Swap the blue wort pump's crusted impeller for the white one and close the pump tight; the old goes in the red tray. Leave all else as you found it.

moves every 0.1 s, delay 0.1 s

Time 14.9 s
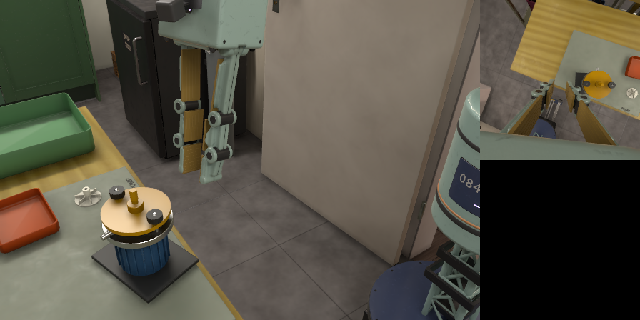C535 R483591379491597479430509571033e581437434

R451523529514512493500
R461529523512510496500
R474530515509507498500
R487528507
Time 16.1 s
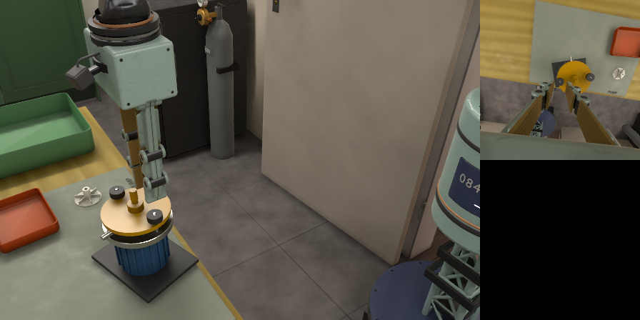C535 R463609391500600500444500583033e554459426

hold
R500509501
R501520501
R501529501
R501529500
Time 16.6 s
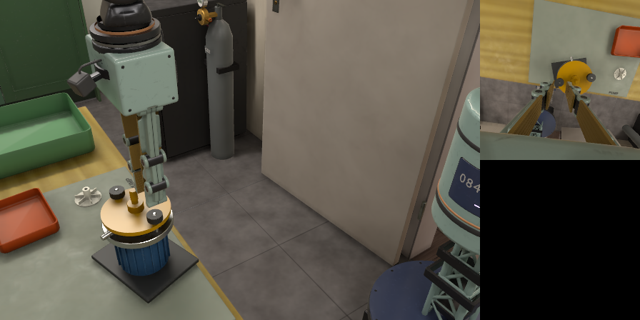C535 R463613391500600500444500583033e553461426

R500524500
R500517500
R500509500
hold
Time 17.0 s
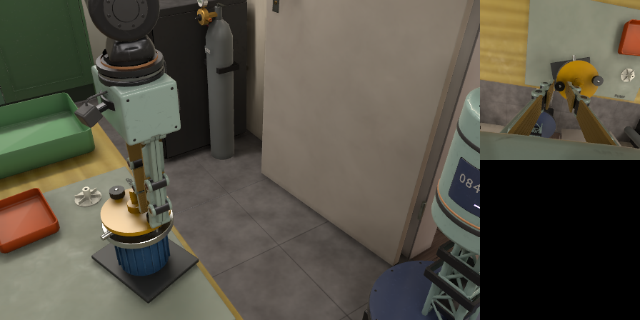C535 R463624391501600500444500583033e549465424

hold
R500499500500500500482
hold
hold
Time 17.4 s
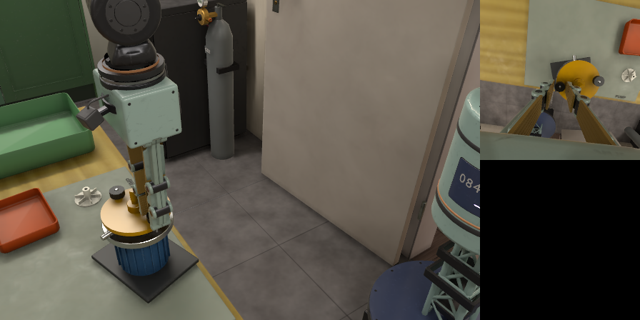C535 R463624391500600500444500583033e548466424

hold
hold
hold
R500500500500499500500
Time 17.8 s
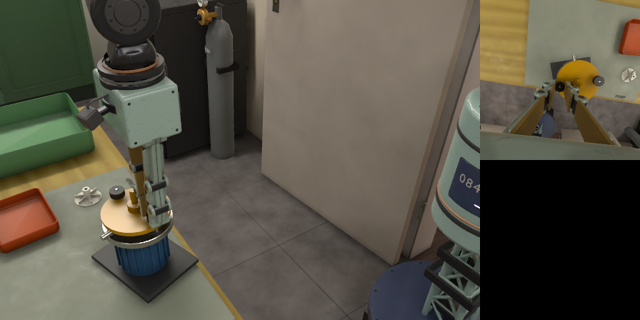C535 R463624391500600500444500583024e548466424

R500500500500493500500
R500500500500485500500
R500500500500474500500
R500500500500464500500
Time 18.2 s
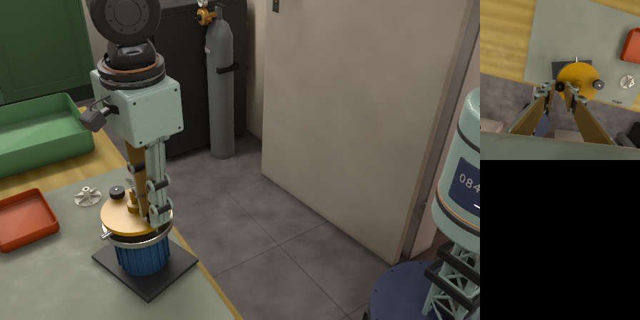C535 R463624391500600500433500574024e548466424

R500500500500459500500
R500500500500458500500
R500500500500458500500
R500500500500458500500
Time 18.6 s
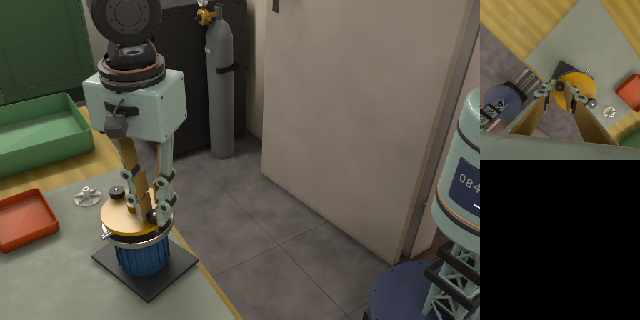C535 R463624391500600500403500525024e549465424

R500500500500458500500
R500500500500458500500
R500500500500459500500
R500500500500459500500
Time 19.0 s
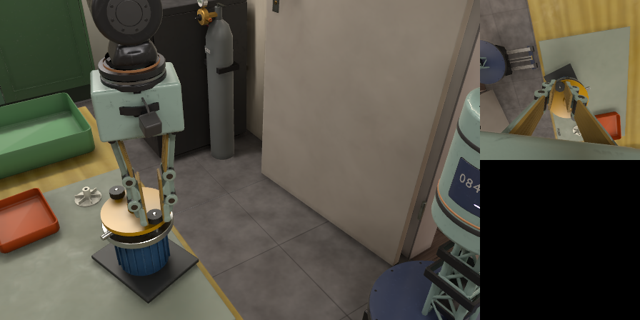C535 R463624391500600500406500465024e549465424

R500500500500458500500
R500500500500458500500
R500500500500458499500
R500500500500459499500
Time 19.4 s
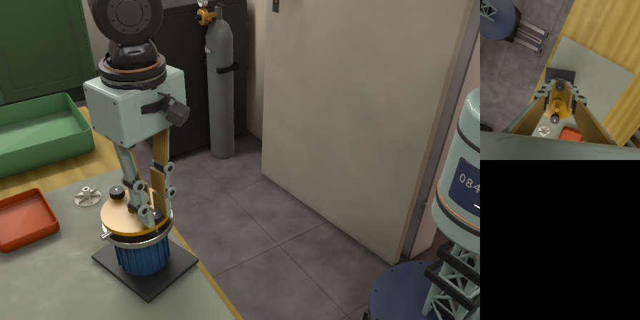C535 R463624391500600500443500418024e549465424

R500500500500458500500
R500500500500458500500
R500500500500459500500
R500500500500458500500
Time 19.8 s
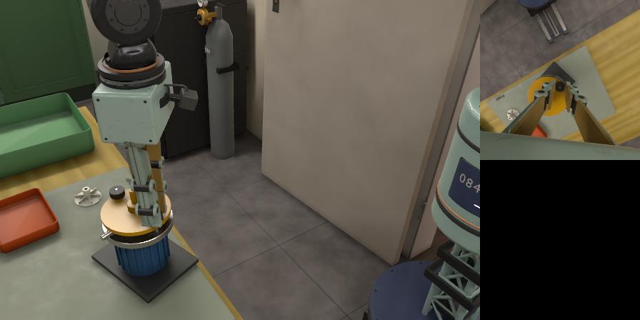C535 R463624391500600500500500400024e549465424

R500500500500458500500
R500500500500458500500
R500500500500459500500
R500500500500459500500
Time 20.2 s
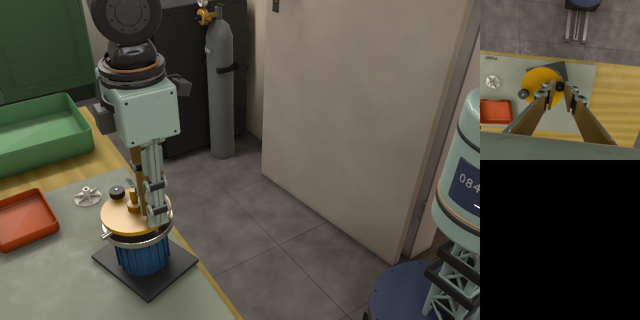C535 R463624391500600500557500418024e549465424

R500500500500458500500
R500500500500458500500
R500500500500458500500
R500500500500458500500
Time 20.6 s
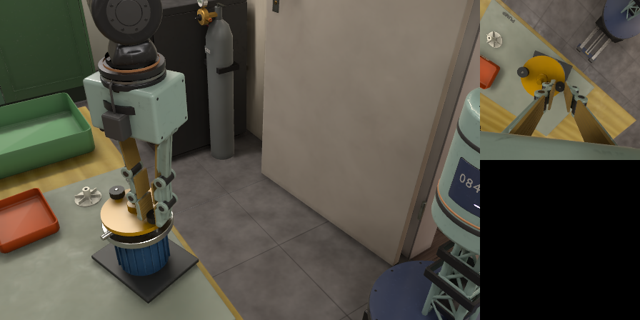C535 R463624391500600500593500464024e549465424

R500500500500458500500
R500500500500459500500
R500500500500459500500
R500500500500458500500
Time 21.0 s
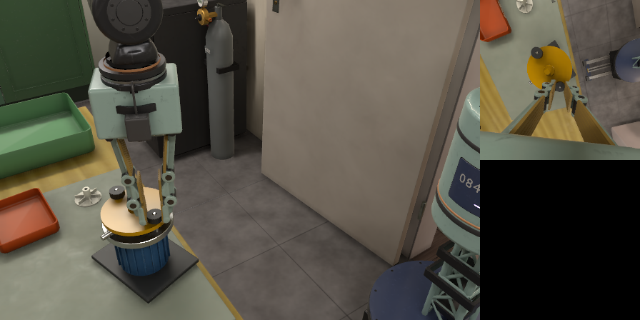C535 R463624391500600500597500523024e549465424

R500500500500458500500
R500500500500459500500
R500500500501458499500
R500499500501458500500
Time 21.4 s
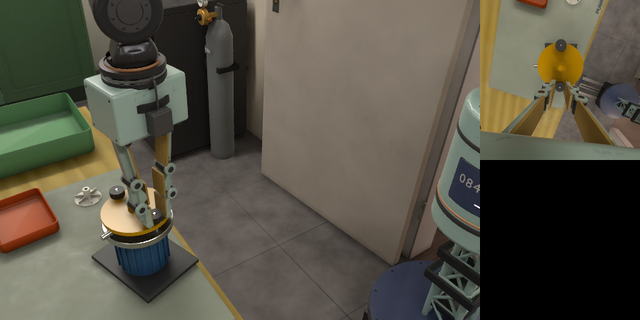C535 R463624391500600499567501575024e549465425

R500499500501458500500
R500499500501458500500
R500499500501458500500
R500499500501464500500
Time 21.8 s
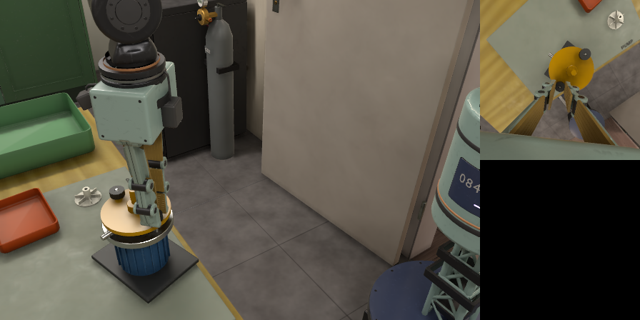C535 R463624391500600499512501599024e549465425

R500499500501478500500
hold
hold
R500500500501500500510
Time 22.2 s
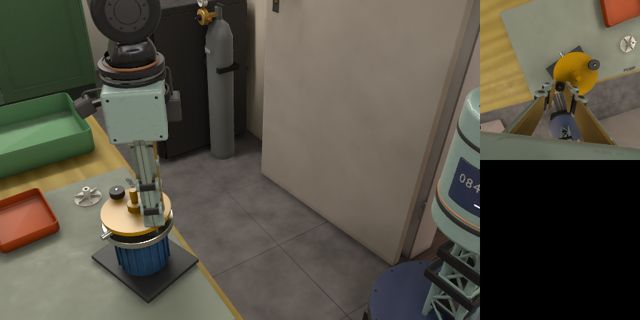C535 R463624391500600499485501599024e549465425

R500500500501500500508
hold
hold
R500500500501501500500
R500500500500513500500
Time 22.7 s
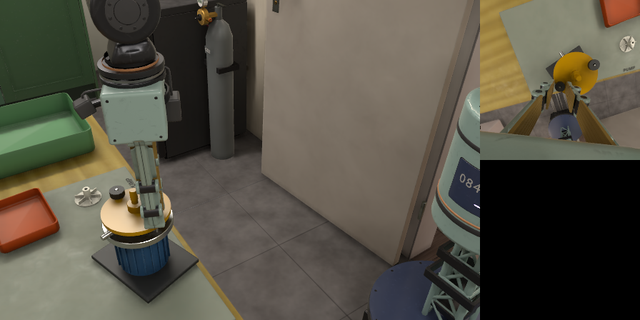C535 R463624391500600500485500599032e548465425

R500500500500529500500
R500500500500540500500
R500500500500543500500
R500500500500543500500
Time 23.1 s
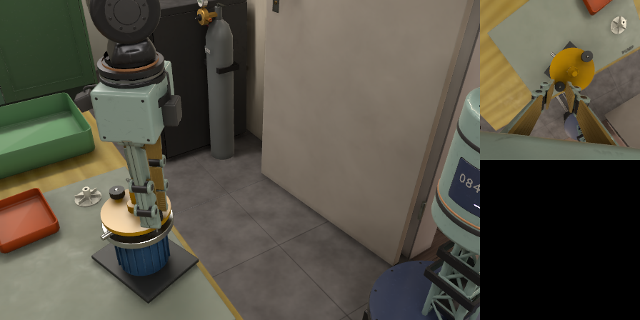C535 R463624391500600500520500598032e548465425

R500500500500542500500
R500500500501542500500
R500500500501542500500
R500500500500543500500
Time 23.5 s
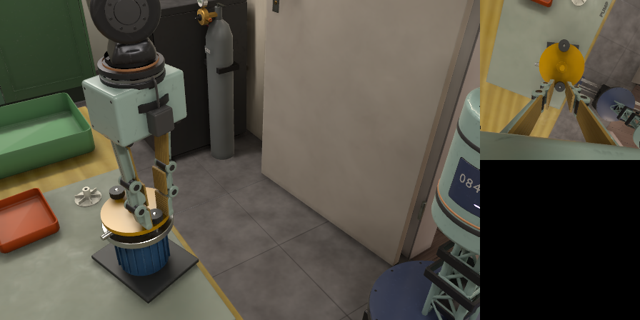C535 R463624391500600500572500569032e548465425

R500500500500543500500
R500500500500543500500
R500500499500543500500
R500500500500542500500
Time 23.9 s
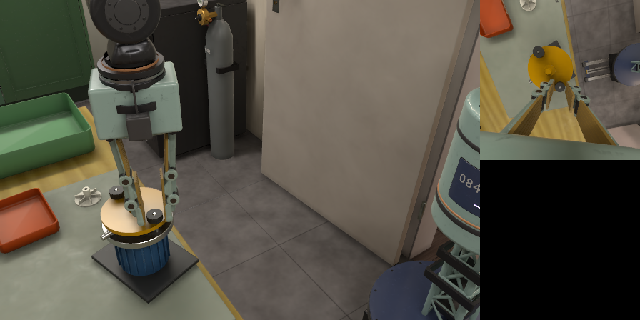C535 R463624391500600500599500514032e548465425

R500499500500542500500
R500500500500542500500
R500500500500543500500
R500500500500543500500
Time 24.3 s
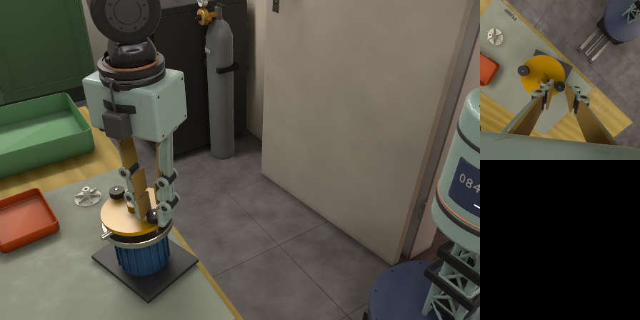C535 R463624391500600500589500454032e549465425

R500500500500542500500
R500500500500542500500
R500500500501542500500
R500500500501543500500
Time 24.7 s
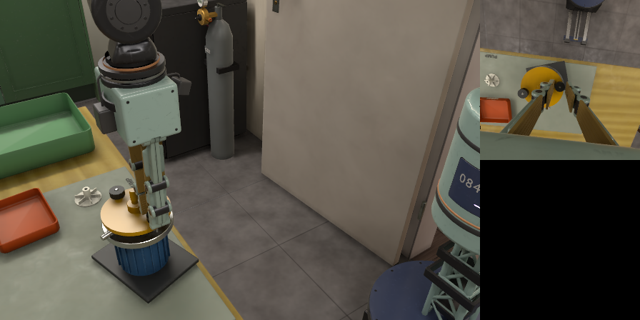C535 R463624391500600500546500411032e549465425

R500500500500543500500
R500500500500543500500
R500500500500542500500
R500500500500542500500
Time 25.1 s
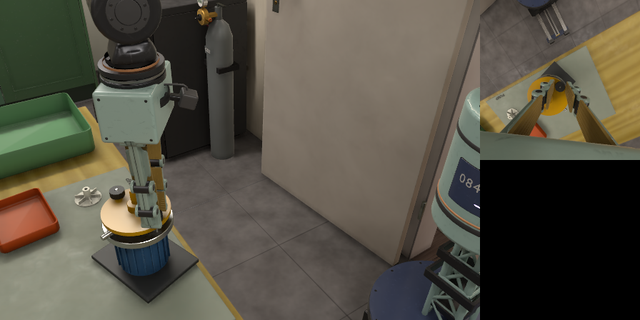C535 R463624392500600500485500401032e549465424

R500500500500542500500
R500500500500543500500
R500500500500543500500
R500500500500542500500
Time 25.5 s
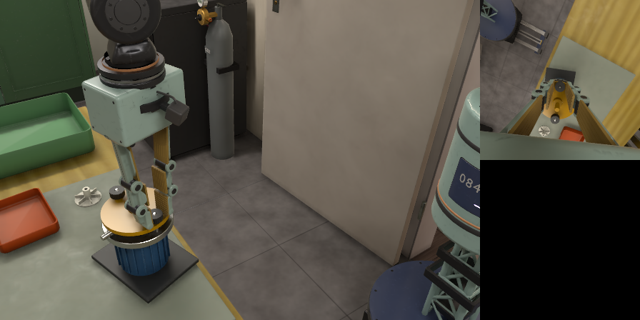C535 R463624391500600500431500428032e549465424

R500500500500542500500
R500500500500542500500
R500500500500543500500
R500500500500536500483
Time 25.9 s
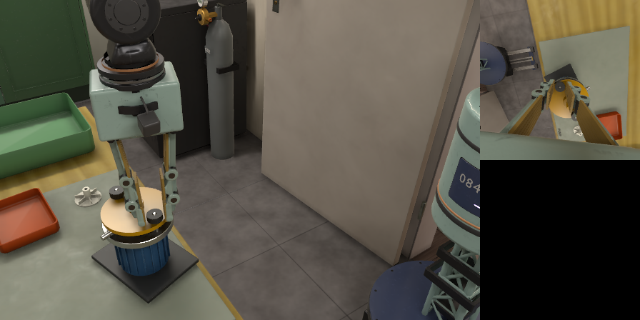C535 R463624391500600500402500481032e548465424

R500500500500520500500
R500500500500505500500
R500500500500497501500
R500500500500488500500
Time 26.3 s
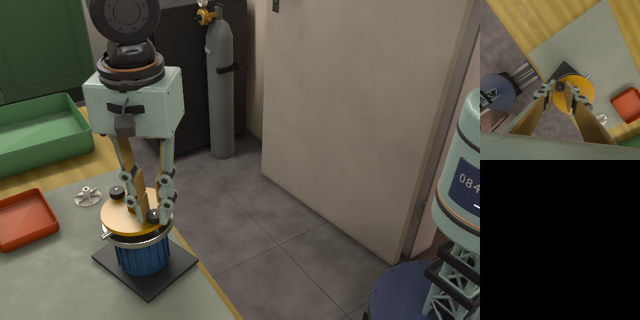C535 R463624391500600500401500514025e548465425

R500500500500475500500
R500500500500463501500
R500500500500458500500
R500500500500458500500
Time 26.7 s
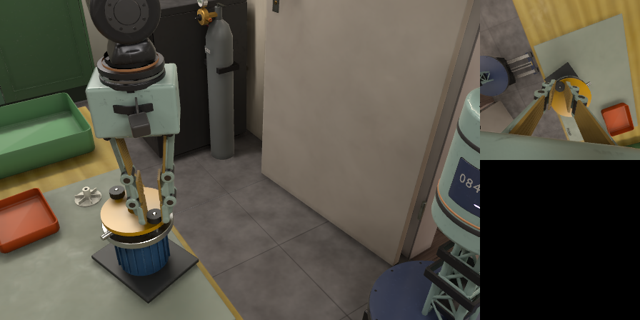C535 R463624391500600500402500482025e549465425

R500500500500458500500
R500499500500458500500
R500499500500458500500
R500499500500458500500
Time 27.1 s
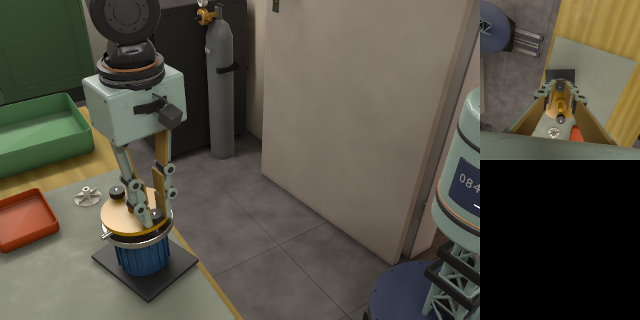C535 R463624391500600500430500429025e548465424

R500499500500458500500
R500499500500458500500
R500499500499458500500
R500499500499458500500
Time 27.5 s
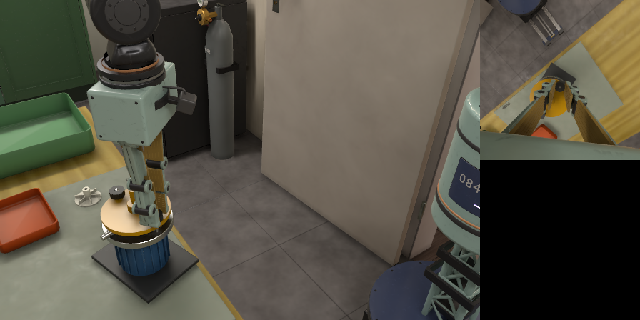C535 R463624391500600501484501401025e549465424

R500499500500458500500
R500499500500458500500
R500499500499458500500
R500499500500458500500
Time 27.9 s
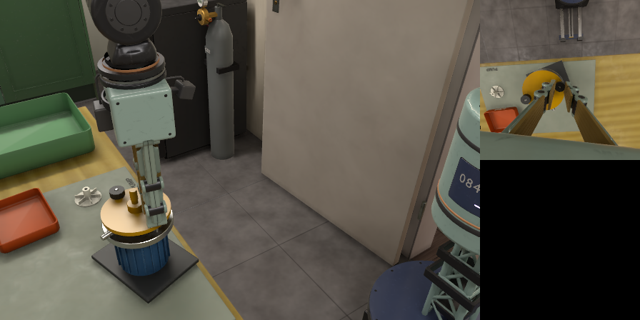C535 R463624391500600501543500410025e549465424

R500499500500458500500
R500499500499458499500
R500499500500458499500
R500499500500458499500
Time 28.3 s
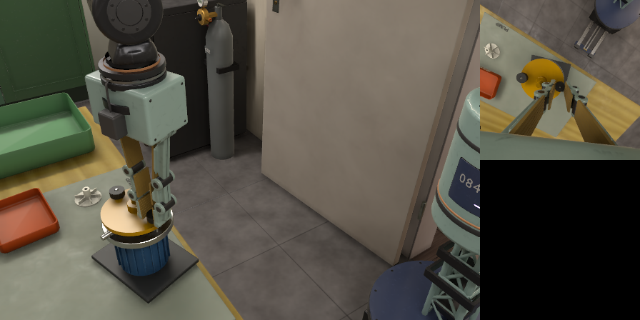C535 R463624391500600500587501451025e549465424

R500499500500458499500
R500499500500458499500
R500499500500458499500
R500499500500458499500
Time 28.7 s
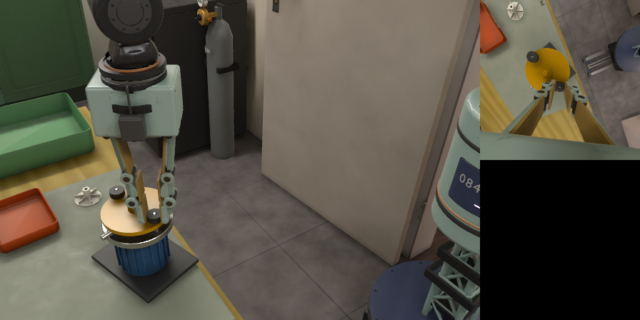C535 R463624391499600500600501509025e549465424

R500499500500459499500
R500499500500459499500
R500499500500458499500
R500499500500458499500
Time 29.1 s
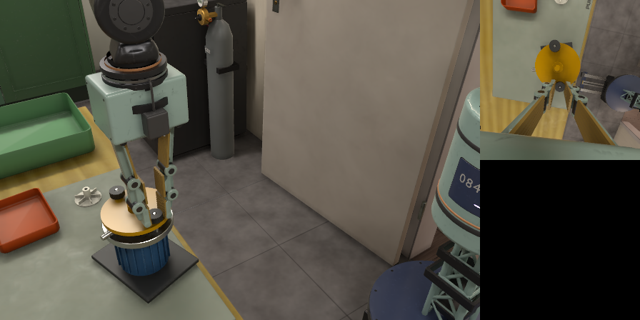C535 R463624391499600500577501564025e549465425

R500499500501458499500
R500499500501458499500
R500499500501458499500
R500499500501459499500
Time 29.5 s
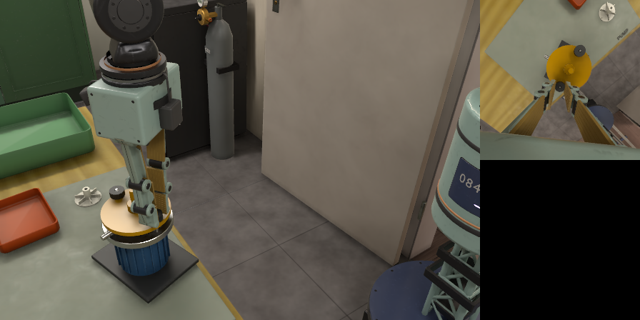C535 R463624391499600499526501597025e549465425

R500499500501473500500
hold
hold
R500499500501500500500
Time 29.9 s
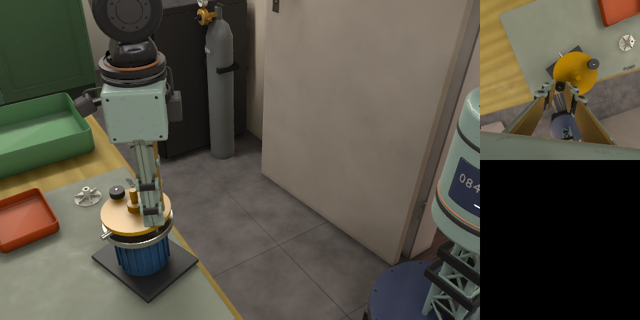C535 R463624391500600499487501599025e549465425

hold
R500499500501500500510
R500499500501500500507
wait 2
R500501500500502500500
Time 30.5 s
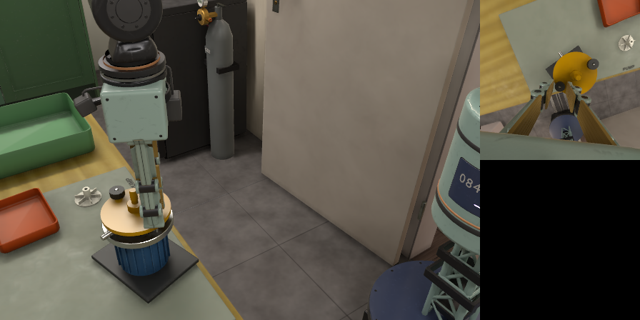C535 R463623391500600500487500599032e549465425

R500501500500516500500
R500500500500532500500
R500500500500541500500
R500500500500542500500
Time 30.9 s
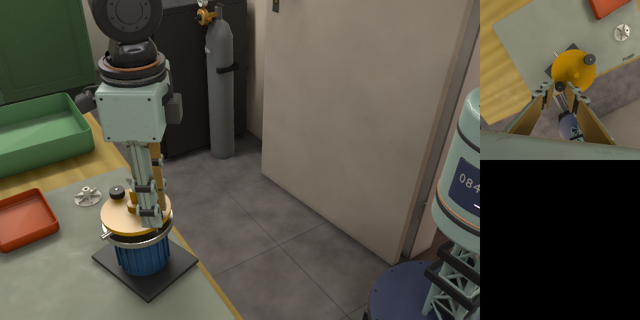C535 R463624391500600500509500600032e549465425

R500500500500542500500
R500500500500542500500
R500500500500542500500
R500500500500542500500
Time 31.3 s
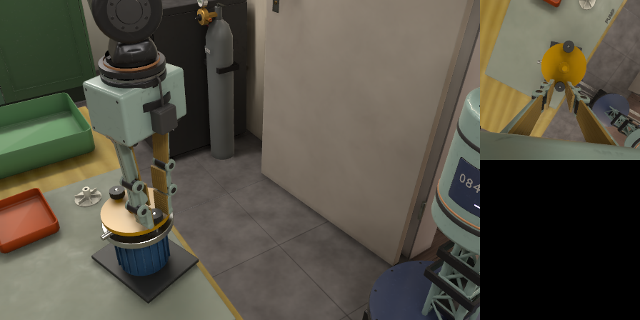C535 R463624391500600500565500576032e549465425

R500500500500543500500
R500500500500543500500
R500500500500542500500
R500500500500542500500
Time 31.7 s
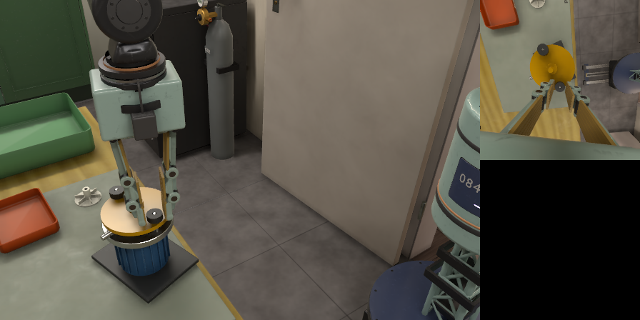C535 R463624391500600500597500525032e549465425

R500500500500543500500
R500500500500543500500
R500500500500542500500
R500500500500542500500
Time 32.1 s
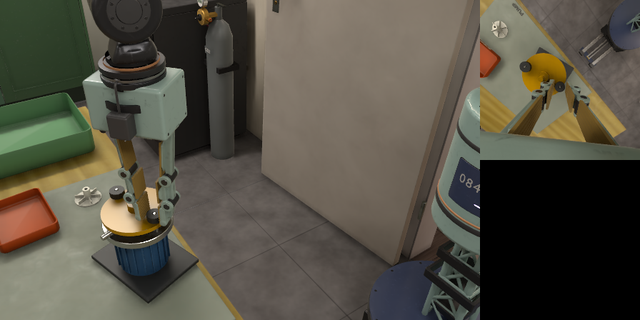C535 R463624391500600500593500464032e549465424

R500500500500542500500
R500500500500542500500
R500500500500542500500
R500500500500542500500
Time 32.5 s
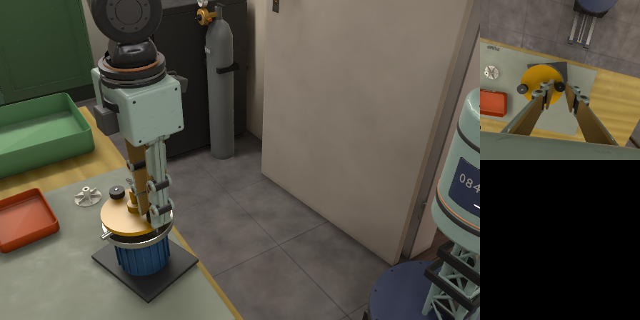C535 R463624391500600500556500417032e549465424

R500500500500542500500
R500499500500542500500
R500499500500542500500
R500500500500543500500
